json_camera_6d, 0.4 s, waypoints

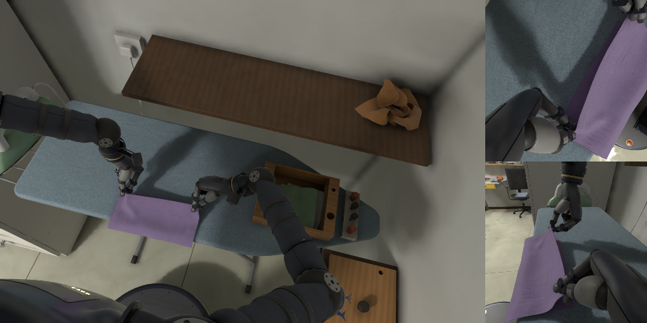R -131 133 948, -47 73 49, -77 -61 17, 0, tips 16 53 123, 26 49 125, 5 41 120, -10 43 56, -22 42 51. L -345 89 956, -34 87 34, -46 16 -88, 0, tips 15 -42 124, 23 -50 126, 6 -48 125, -11 -43 56, -22 -41 51. Base. Camera 1833, 7 -47 -88
{"right": {"position": [-0.131, 0.133, 0.948], "rotation": [-0.425, 0.303, -0.853, -0.773, -0.612, 0.168], "gripper": 0.000, "thumb": [0.016, 0.053, 0.123], "index": [0.026, 0.049, 0.125], "middle": [0.005, 0.041, 0.120], "ring": [-0.010, 0.043, 0.056], "little": [-0.022, 0.042, 0.051]}, "left": {"position": [-0.345, 0.089, 0.956], "rotation": [0.821, 0.458, -0.342, -0.456, 0.164, -0.875], "gripper": 0.000, "thumb": [0.015, -0.042, 0.124], "index": [0.023, -0.050, 0.126], "middle": [0.006, -0.048, 0.125], "ring": [-0.011, -0.043, 0.056], "little": [-0.022, -0.041, 0.051]}, "base": [0.000, 0.000, 0.000]}

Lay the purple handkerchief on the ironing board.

{"right": {"position": [-0.131, 0.140, 0.968], "rotation": [-0.427, 0.277, -0.861, -0.770, -0.610, 0.186], "gripper": 0.000, "thumb": [0.018, 0.071, 0.114], "index": [0.020, 0.038, 0.120], "middle": [0.005, 0.039, 0.119], "ring": [-0.011, 0.043, 0.056], "little": [-0.021, 0.042, 0.051]}, "left": {"position": [-0.345, 0.094, 0.974], "rotation": [0.823, 0.456, -0.338, -0.443, 0.143, -0.885], "gripper": 0.000, "thumb": [0.018, -0.066, 0.114], "index": [0.020, -0.038, 0.121], "middle": [0.005, -0.036, 0.119], "ring": [-0.010, -0.043, 0.056], "little": [-0.022, -0.041, 0.051]}, "base": [0.000, 0.000, 0.000]}
